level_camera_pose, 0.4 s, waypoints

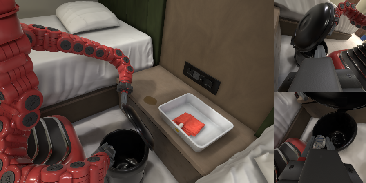R -106 679 452, 7 63 77, 72 50 -47, 39. L -58 638 674, -2 35 -94, -84 -51 -17, 0. Camera 1043, 1 62 79, 100 -2 0
R474670363507563577572550453039 L486659418498535406416449483000

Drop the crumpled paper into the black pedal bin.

R476686373508564576572549451027
